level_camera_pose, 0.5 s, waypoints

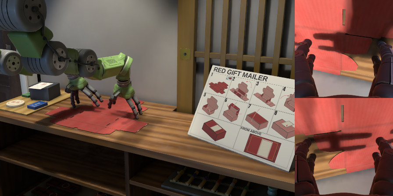R -113 539 1506, -1 93 36, -86 -20 47, 126, tips 18 -75 146, 18 74 147, -18 74 147, -18 -74 147. L -305 539 1607, 31 93 18, -86 20 47, 126, tips 18 75 146, 18 -74 147, -18 -74 147, -18 74 147. Base. Camera 572, 0 31 95, 100 2 0
R472635626499593536414480547126t500500500i500500500m500500500r500500500 L424635652531593518414520547126t500500500i500500500m500500500r500500500 B500500500

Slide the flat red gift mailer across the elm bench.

R467635622498593536414480547126t502502501 L422635645532593518414521547126t501498501
